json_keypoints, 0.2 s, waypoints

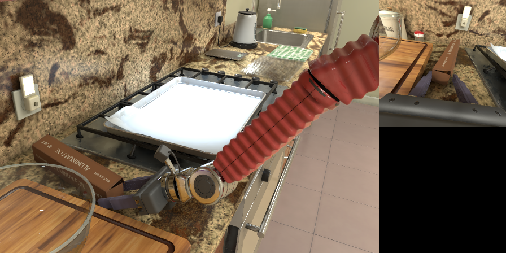R 549 505 13, 73 51 -45, 58 -82 0, 65. Camera -106 695 530, 77 -46 -44, -49 -87 5
{"arm": {"points": [461.5, 443.7, 66.9, 524.5, 540.2, 12.7, 573.6, 470.7, 12.9]}}

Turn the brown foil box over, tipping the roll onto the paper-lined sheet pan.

{"arm": {"points": [468.5, 434.9, 66.7, 534.0, 529.7, 12.5, 581.2, 459.0, 12.7]}}
